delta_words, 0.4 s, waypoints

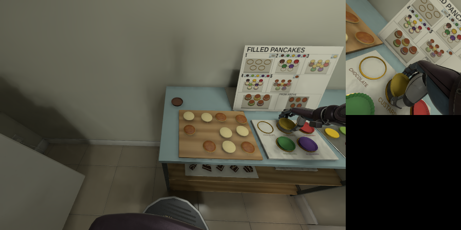R 501 463 328, -1 100 0, -11 0 99, 58, tips 12 5 104, 18 75 105, 3 76 105, -11 73 102, -23 71 92. Base. Camera 508, 0 77 63, 100 0 0

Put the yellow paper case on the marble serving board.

R right 6 down 15 near 1 tipaway 0 close 3t500501500i500498500m500500500 B500500500
